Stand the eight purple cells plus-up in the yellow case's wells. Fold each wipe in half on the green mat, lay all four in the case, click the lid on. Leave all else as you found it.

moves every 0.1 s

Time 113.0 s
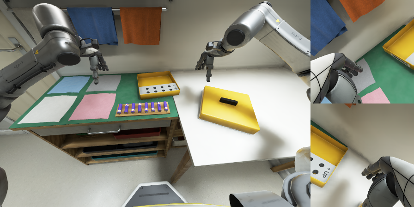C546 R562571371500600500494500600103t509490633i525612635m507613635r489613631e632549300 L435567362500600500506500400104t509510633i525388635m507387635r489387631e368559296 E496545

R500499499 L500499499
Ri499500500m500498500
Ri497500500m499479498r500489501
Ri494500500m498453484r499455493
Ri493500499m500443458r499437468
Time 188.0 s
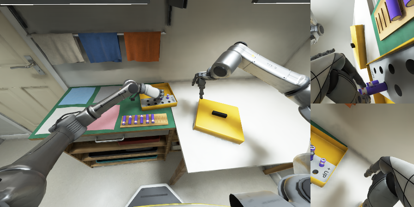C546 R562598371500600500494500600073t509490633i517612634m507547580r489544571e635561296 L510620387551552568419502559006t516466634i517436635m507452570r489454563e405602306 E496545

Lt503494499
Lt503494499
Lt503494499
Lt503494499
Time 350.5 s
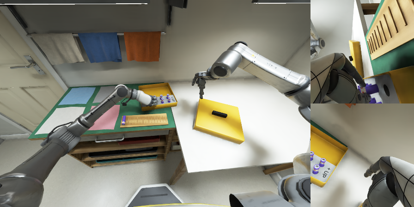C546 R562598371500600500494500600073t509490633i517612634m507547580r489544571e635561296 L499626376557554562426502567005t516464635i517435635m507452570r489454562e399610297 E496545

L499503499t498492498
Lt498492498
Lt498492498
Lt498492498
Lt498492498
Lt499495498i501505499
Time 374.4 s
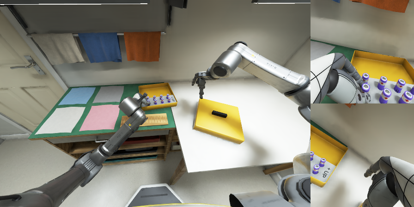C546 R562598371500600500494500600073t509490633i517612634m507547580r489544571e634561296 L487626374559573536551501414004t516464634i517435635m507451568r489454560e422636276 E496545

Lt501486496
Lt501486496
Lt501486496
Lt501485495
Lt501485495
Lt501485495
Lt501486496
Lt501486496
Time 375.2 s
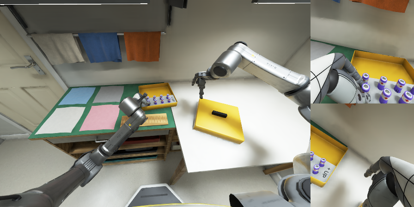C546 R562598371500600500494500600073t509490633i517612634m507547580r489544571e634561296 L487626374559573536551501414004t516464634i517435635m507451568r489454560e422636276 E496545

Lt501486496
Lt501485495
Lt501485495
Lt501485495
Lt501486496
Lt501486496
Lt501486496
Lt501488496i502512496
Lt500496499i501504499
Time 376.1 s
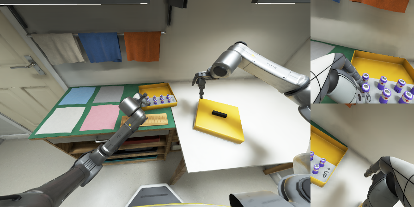C546 R562598371500600500494500600073t509490633i517612634m507547580r489544571e634561296 L487626374559573536551501414005t516464634i517435635m507451568r489454560e422636276 E496545

Lt500501500i500499500
hold
Li500499500
Lt500501500
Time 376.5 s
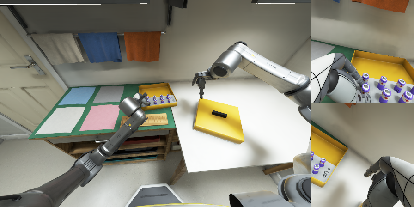C546 R562598371500600500494500600073t509490633i517612634m507547580r489544571e634561296 L487626374559573536551501414007t516466635i517433635m507451568r489454560e422636276 E496545

Lt500502500i500498500
Lt499503500
Lm500500501r500500501
Lm500500502r500502504
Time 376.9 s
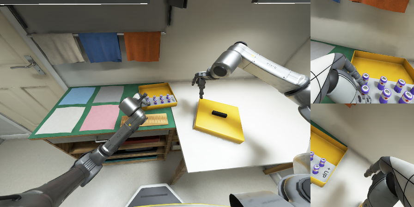C546 R562598371500600500494500600073t509490633i517612634m507547580r489544571e634561296 L487626374559573536551501414011t515468635i517431635m507451568r489454560e422636276 E496545

Lm500502507r500501506
Lm500501505r500501506
Lm499501507r500501506
Lm499500506
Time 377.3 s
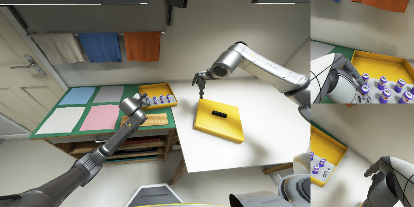C546 R562598371500600500494500600073t509490633i517612634m507547580r489544571e634561296 L487626374559573536551501414011t515469635i517430636m507453575r489456568e422636276 E496545

Lm500500505r500501503
hold
Li499500500
Lm500500501
Rt500502501i499498501 L499498499i500499500
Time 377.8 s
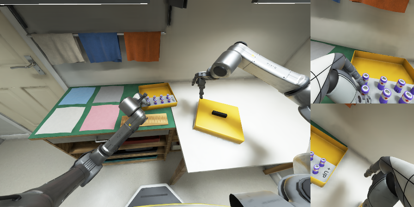C546 R562598371500600500494500600073t509490633i517612634m507547580r489544571e634561296 L487626374559573536551501414011t515469635i516430636m507453580r489457571e422636276 E496545

R498499498i500498501 L499493499
R497500496500500501500t501503500i500496501 L498487498
R496501494500499502500t500502501i500494502 L497481497500501501500t500502500i500499500
R496501493500499502500t500509502i500486502m500500497r500500498 L497478496500502502500t500501500e496490514
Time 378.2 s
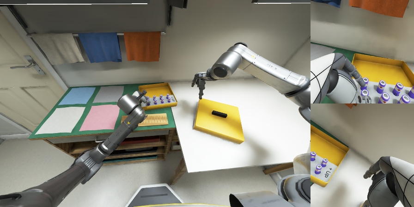C546 R561599369498600500493500600067t509493634i516606636m507547580r489544571e635561296 L487620374558573535551501414012t515470635i517429636m507453580r489457571e422635278 E496545

R495501493500499503500t500502500i500497500m500500499r500499500 L499477494499506505500t499503500i499497500e492486519
R494502492500499503500t500502500i500501500 L502479491498510510500t500501500i499499500e490482523
R493503490500498504500t500511501i500493501m500500499r500500499 L504482490497513513500t500504500i500497500e490480525
R493503489499498504500t500499499i500499499m500500501r500501500 L505484490497514513500t500500499i500499500e490478525
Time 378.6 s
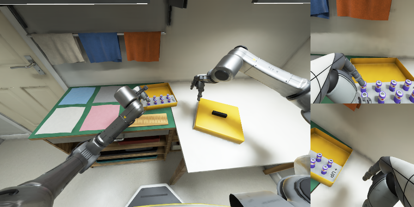C546 R558600366493600499491500600054t511502635i516598637m507547579r489543570e636563294 L488613370552582525537505407016t515472635i516427636m507453580r489457571e418629287 E496545

R492504488499498505500t500500499i500498498 L505484489497514513500t500503500i500497500
R492504488500498505500t500500498i500499498r500500501 L505484489497514513500t500501500i500499500
R492504488500498505500t501507500i500493500 L505485490497514513500t500504500i500496500
R492503488499498505500t502509500i500490500 L506485490497514513500t500501500i500499500
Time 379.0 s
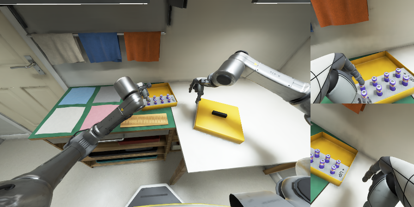C546 R555602362486599499488500599050t511504634i516594636m507547580r489544571e638564291 L489607366539591513517507402020t514475634i517424636m507453580r489457571e415620296 E496545

R492503490499498504500t502510500i500489500 L507487487497514513500t500503500i500496500
R493503491500498503500t502511500i500496500 L509490485497514513500t499504500i499496500
R494503492500499503500t502510500i500496500 L511494482497514513500
R495502492499499503500t501504500i500495500 L512496479497513513500i500498500
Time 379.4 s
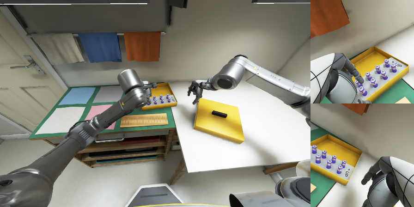C546 R552604358482598498486500599033t513517634i516586635m507547580r489544571e639566289 L493605359522598503496504400026t514478634i516420636m507453580r489457571e416612304 E496545

R496501494499499503500t500501500 L512497480497511511500e501480515
R497500495t500501500i500496500 L510498484497509508500e494476515
R498500497 L505499491498506504500e493483510
Rt501503500
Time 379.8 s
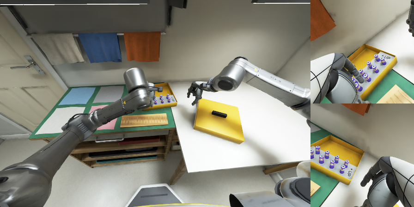C546 R551604357480598497485500599029t513518634i516581635m507547580r489544571e639567288 L496604354512599499485500401026t514479634i516419636m507453580r489457571e415604309 E496545

Rt500504499i500494499 L499499499500500500500
Rt500512499i501487498m500500497r500500497
Rt500501500i500501500m500500501r500500501
Rm500500501r500500501
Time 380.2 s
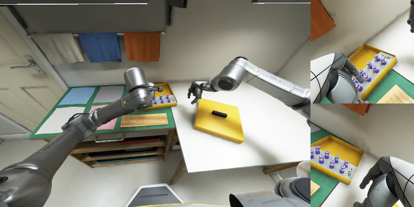C546 R551604357480598497485500599021t514524633i517576635m507547580r489543571e639567288 L496604354512599499486500401026t514479634i516419636m507453580r489457571e415604309 E496545

Rt499495501
R498498498
hold
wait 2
E506500
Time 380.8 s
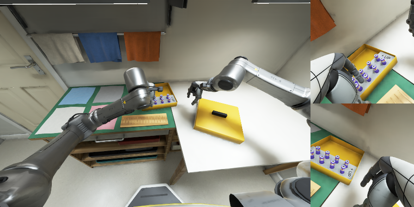C546 R551604357480598497485500599027t514521634i517580635m507547580r489543571e639567288 L496604354512599499486500401026t514479634i516419636m507453580r489457571e415604309 E496545

E526502
E558505
E593508
E623510
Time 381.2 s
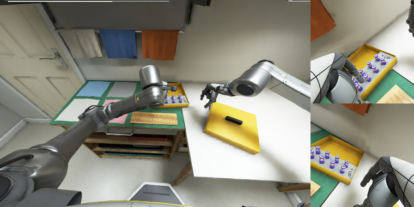C547 R574604345479598501504500600027t514521634i517580635m507547580r489543571e648566261 L520604352511599496468500405026t514479634i516419636m507453580r489457571e432603324 E507546

E640511
E644511
E633511
E608509
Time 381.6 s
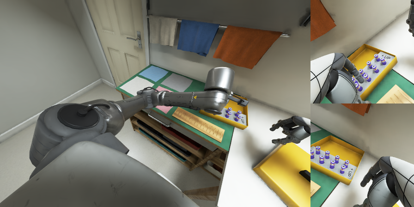C549 R627603285483598512558500581027t514521634i517580635m507547580r489543571e642565174 L585603321508599491421500439026t514479634i516419636m507453580r489457571e496602346 E540549

E573506
hold
hold
hold
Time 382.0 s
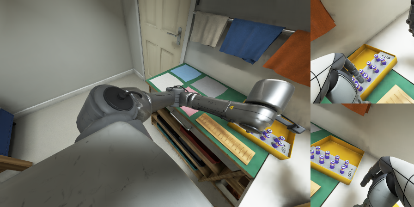C550 R637602252487598516577500564027t514521634i517580635m507547580r489543571e624565141 L605603297505599489408500460026t514479634i516419636m507453580r489457571e525602343 E555550

hold
hold
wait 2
E491499
E468497
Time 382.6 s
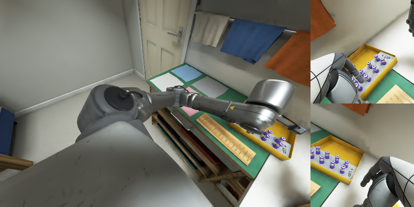C550 R637602253486598515576500565027t514521634i517580635m507547580r489543571e625565142 L605603298505599489409500459026t514479634i516419636m507453580r489457571e524602343 E554550

E435495
E400492
E373490
E358489
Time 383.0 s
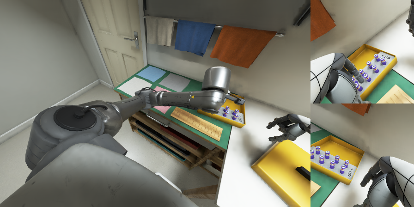C548 R615603305481598509544500590027t514521634i517580635m507547580r489543571e649565199 L568603334509599492432500427026t514479634i516419636m507453580r489457571e476603343 E531548

E358489
E371490
E398492
E434495
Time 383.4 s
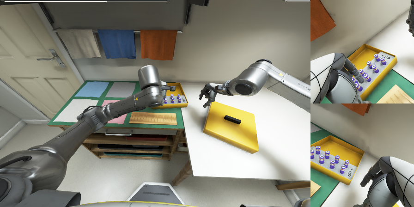C546 R561604352479598498493500600027t514521634i517580635m507547580r489543571e643566277 L506604354512599498478500402026t514479634i516419636m507453580r489457571e422603316 E501546

hold
hold
hold
hold
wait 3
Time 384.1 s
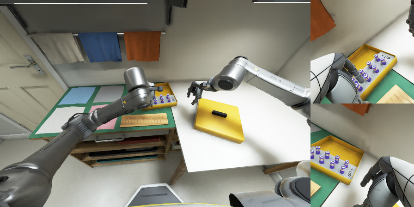C546 R551604357480598497485500599027t514521634i517580635m507547580r489543571e639566288 L496604354512599499486500401026t514479634i516419636m507453580r489457571e415604309 E496545

B500503500
B501510500
B502520500
B502529500
